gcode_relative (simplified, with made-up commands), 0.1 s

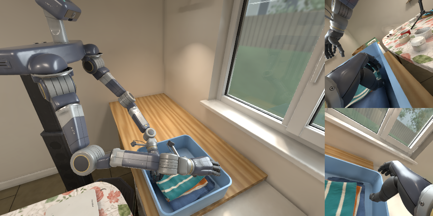R 664 -339 978, 35 24 -91, 92 8 37, 77, tips 15 1 124, 21 92 125, 4 93 125, -13 92 121, -28 94 107. L 433 -254 848, 0 -46 -89, -26 86 -44, 36, tips 15 -20 124, 21 -72 125, 4 -71 125, -13 -72 122, -28 -71 109. Base. Camera 439 -789 1542, 7 88 -46, 100 -8 0

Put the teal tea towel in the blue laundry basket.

T1 G91 G1 X0.0 Y0.0 Z0.0 A0.0 B0.0 C0.0 S76.2
T2 G91 G1 X-0.3 Y0.9 Z-0.2 A0.0 B0.0 C0.0 S28.9
T2 M100 (thumb) 0.0 -1.1 0.0
T2 M100 (index) 0.0 1.3 0.0
T2 M100 (middle) 0.0 1.5 0.0
T2 M100 (ring) 0.0 1.5 0.0
T2 M100 (little) 0.0 1.5 0.0
